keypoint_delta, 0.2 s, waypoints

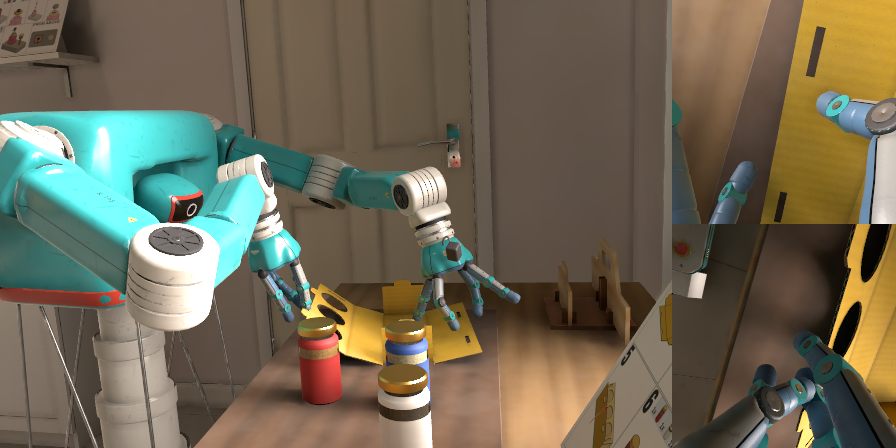R -88 289 971, 26 96 11, 77 -14 -62, 0, tips 0 18 114, 18 0 130, 0 21 130, -17 0 131. L 185 325 968, 28 94 -22, -64 1 -76, 60, tips 0 37 123, 93 0 111, 0 -36 123, -97 0 108. Base. Camera 364, -1 16 99, 100 7 0

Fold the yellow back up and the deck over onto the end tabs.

R538469497500499500500499500t500504497i500500500m500498500r497500500 L499506502499498493505499500i503500497m500500501r501500501 B500500500
